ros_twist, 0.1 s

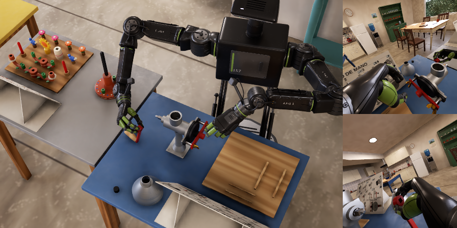R 422 -415 940, 47 83 -29, 86 -36 38, 21, tips 13 28 124, 24 62 125, 6 66 125, -10 43 56, -22 42 51. L 457 -92 1074, -12 -38 -92, -82 55 -12, 34, tips 15 -22 124, 24 -71 125, 6 -71 125, -10 -40 66, -21 -39 60. Base. Camera 1445 28 2475, -58 -17 -80, -23 97 -3

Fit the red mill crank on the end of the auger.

right_twist: {linear: {x: -0.144, y: 0.071, z: 0.065}, angular: {x: 0.52, y: -0.44, z: 0.54}}
right_gripper: {position: 0.006}
right_thumb: {thumb_x: 0.000, thumb_y: 0.000, thumb_z: 0.000}
right_index: {index_x: 0.000, index_y: 0.000, index_z: 0.000}
right_middle: {middle_x: 0.000, middle_y: 0.000, middle_z: 0.000}
right_ring: {ring_x: 0.000, ring_y: 0.000, ring_z: 0.000}
right_little: {little_x: 0.000, little_y: 0.000, little_z: 0.000}
left_twist: {linear: {x: 0.004, y: -0.001, z: -0.002}, angular: {x: 0.00, y: 0.00, z: 0.00}}
left_gripper: {position: 0.034}
left_thumb: {thumb_x: 0.000, thumb_y: 0.000, thumb_z: 0.000}
left_index: {index_x: 0.000, index_y: 0.000, index_z: 0.000}
left_middle: {middle_x: 0.000, middle_y: 0.000, middle_z: 0.000}
left_ring: {ring_x: 0.000, ring_y: 0.000, ring_z: 0.000}
left_little: {little_x: 0.000, little_y: 0.000, little_z: 0.000}
cmd_vel: {linear: {x: 0.000, y: 0.000}, angular: {z: 0.00}}
